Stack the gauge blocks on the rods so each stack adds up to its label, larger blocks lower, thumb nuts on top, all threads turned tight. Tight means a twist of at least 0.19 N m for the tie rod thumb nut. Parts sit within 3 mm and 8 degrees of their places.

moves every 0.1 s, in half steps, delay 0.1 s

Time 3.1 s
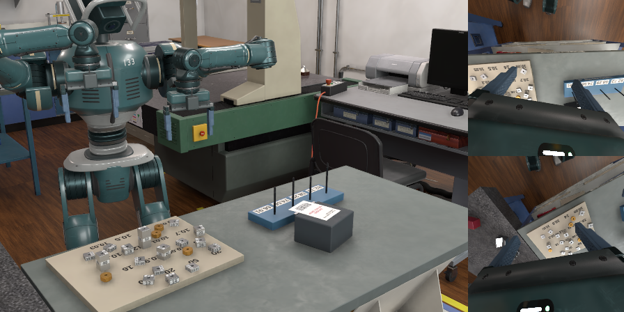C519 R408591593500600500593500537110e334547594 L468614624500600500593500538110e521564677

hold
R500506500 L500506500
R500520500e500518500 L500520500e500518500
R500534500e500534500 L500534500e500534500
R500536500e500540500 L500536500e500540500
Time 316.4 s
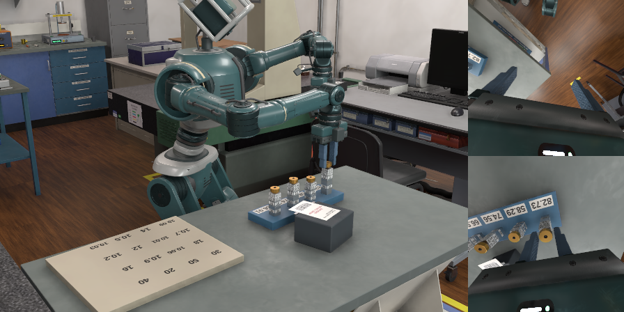C519 R570642640500600500570500571032e506595601 L575622720500600500540500592110e575572795

R500500500502398500500
R500500500500404498496
R500500500500438498500
R500500500500476500487
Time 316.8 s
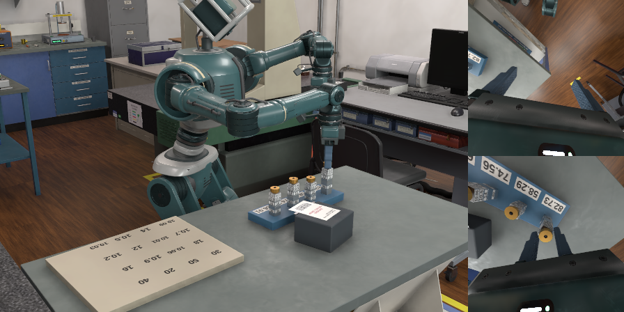C519 R570642640500600500506500600028e506595601 L575622720500600500540500592110e575572795

R500500500500494500500
R500500500500498500500
hold
hold
R500500500500544500500
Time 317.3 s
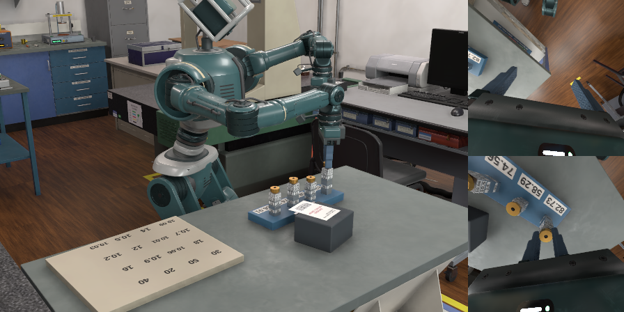C519 R570642639500600500500500600024e506595601 L575622720500600500540500592110e575572795

R500500500500588500500
R500500500500602502500
R500500500500602502500e500498500
R500500500500604500500
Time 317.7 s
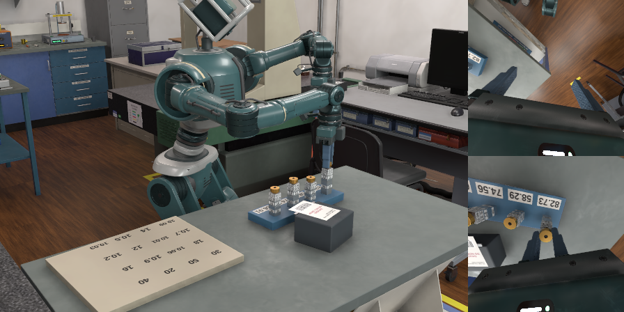C519 R570642639500600500550500587024e506595601 L575622720500600500540500592110e575572795

R500500500498604500500
R500500500498604502500
R500500500500604502500
R500500500500604500500
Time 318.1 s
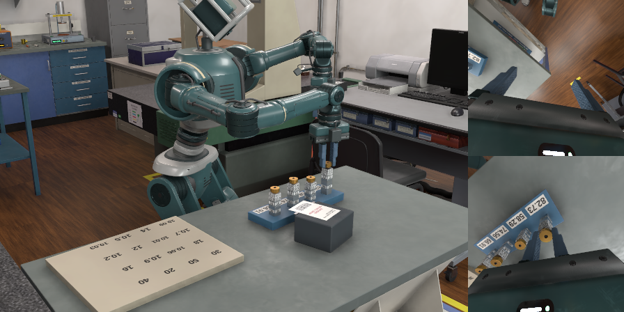C519 R570642639500600500596500526024e506595601 L575622720500600500540500592110e575571795

R500500500500604500500
R500500500500604502500
R500500500500604502500
R500500500500604502500e502498502
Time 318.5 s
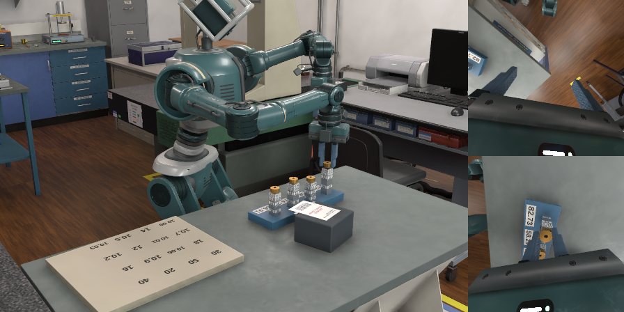C519 R570642639500600500587500450024e506596601 L575622720500600500540500592110e575571795

R500500500500604502500
R500500500500604502500
R500500500498604502500
R500500500498604500500
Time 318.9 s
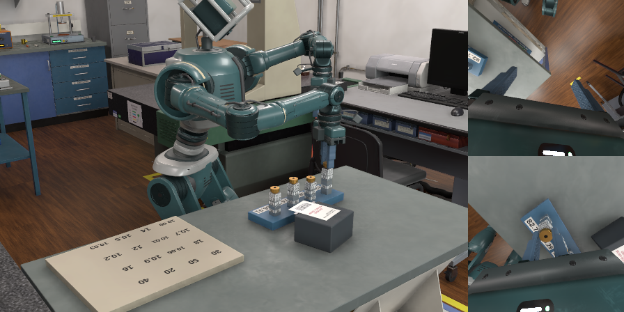C519 R570642640500600500526500404024e506597601 L575622720500600500540500592110e575571795

R500498500500604500500
R500498500500604500500
R500498500500604500500
R500498500500604502500
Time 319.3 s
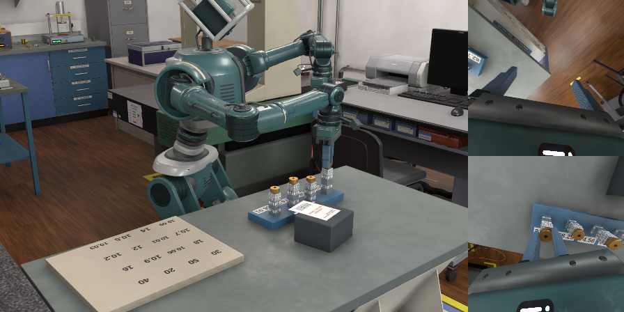C519 R570642640500600500450500413024e506598601 L575622720500600500540500592110e575571795

R500498500500604502500
R500498500498604502500e502498502
R500498500498604502500
R500498500498604500500
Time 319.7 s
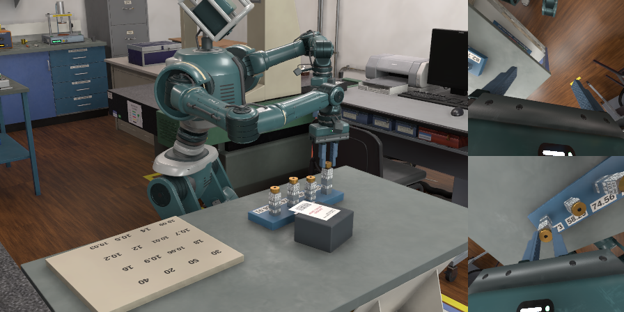C519 R570642640500600500403500474024e506598601 L575622720500600500540500592110e575571795

R500498500500604500500
R500498500500604502500
R500498500500598502509
R500498500500562500500
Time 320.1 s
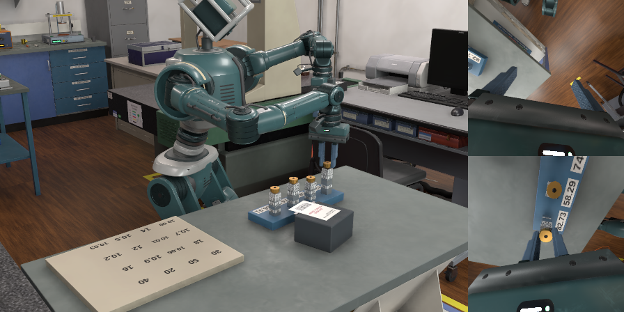C519 R570642640500600500413500550024e506599601 L575622720500600500540500592110e575571795

R500498500500516500510
R500498500500462500508
R500500500500418500500
R500502500500398500500
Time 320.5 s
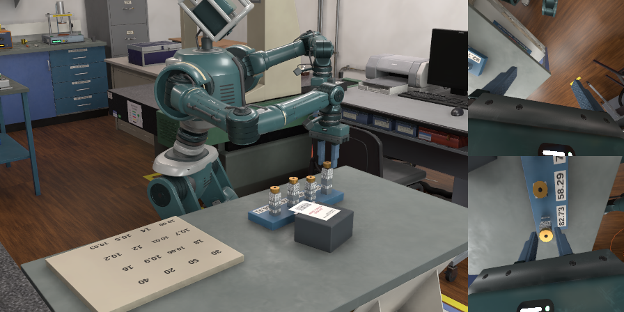C519 R570642640500600500422500562032e506600602 L575622720500600500540500592110e575571795

R500502500500396500500
R500500500500398500500
R500500500500396500500
R500500500500396500500
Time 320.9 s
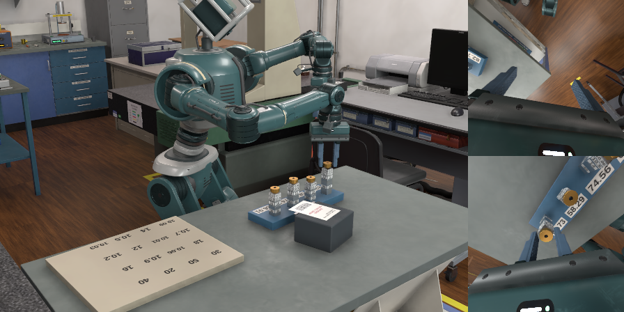C519 R570642640500600500400500490032e506599602 L575622720500600500540500592110e575572795

R500500500502396500500
R500500500502396500500
R500500498500398498500
R500500500500398498500
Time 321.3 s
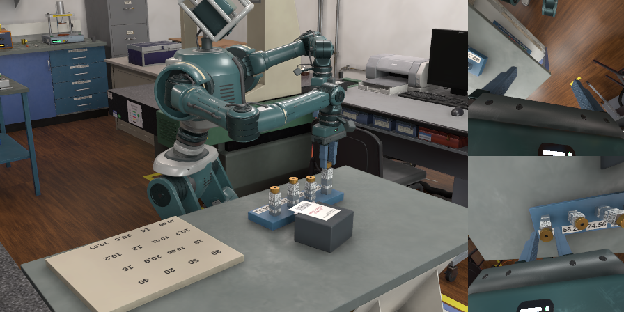C519 R570642640500600500437500422032e506598601 L575622720500600500540500592110e575572795

R500500500500396500500
R500500502502396500500
R500500500502396500500
R500500500500396500500
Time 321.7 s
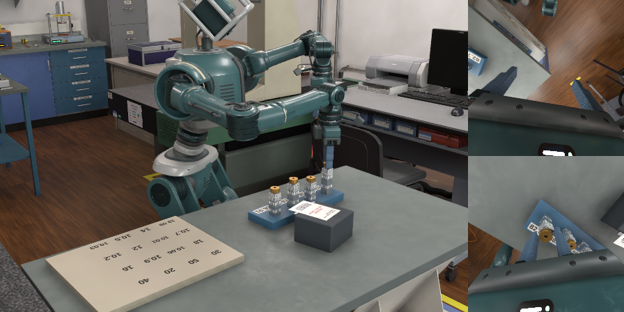C519 R570642640500600500510500400032e506597601 L575622720500600500540500592110e575572795

R500500500500396498500
R500500500500396498500
R500500498500398500500
R500500500500398500500
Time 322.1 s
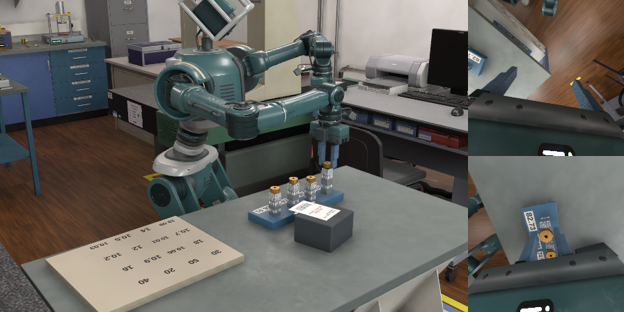C519 R570642640500600500578500437032e506596601 L575622720500600500540500592110e575572795

R500500502502396500500
R500500500502396500500
R500500498500396500500
R500500500500396500500
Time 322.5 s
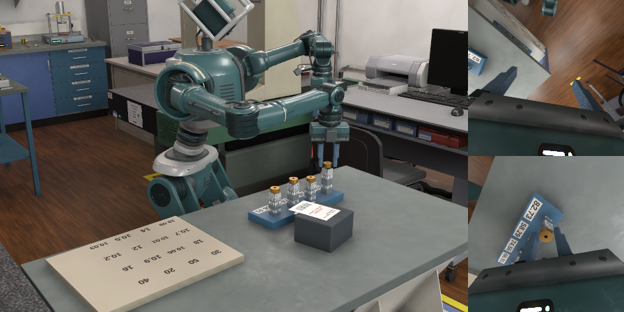C519 R570642640500600500600500510032e506596601 L575622720500600500540500592110e575572795

R500500502500396500500
R500500500500398500500
R500500500502398500500
R500500500502396500500
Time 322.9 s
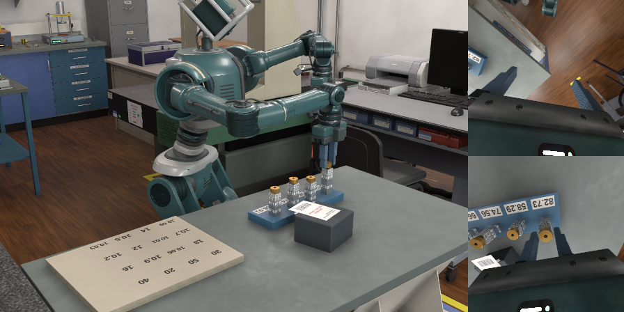C519 R570642639500600500564500577032e506595601 L575622720500600500540500592110e575572795

R500500500500402498496
R500500500500440498500
R500500500500478500488
R500500500500494500500
